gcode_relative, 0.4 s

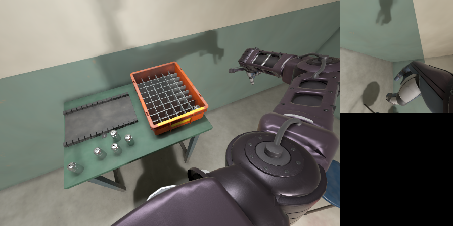R 331 -695 167, -42 -27 -87, 53 -85 1, 21, tips 13 16 105, 13 63 105, 5 37 62, -8 34 56, -18 33 50. Base. Head -33 56. Camera 110 -42 663, 47 -30 -83, -55 -84 0

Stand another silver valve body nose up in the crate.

G91 G1 X4.2 Y32.0 Z-1.0 A2.4 B-0.6 C2.8 S28.8
M100 (thumb) -0.2 -5.1 0.0
M100 (index) 0.5 4.8 0.1
M100 (base) 0.1 0.4 0.0
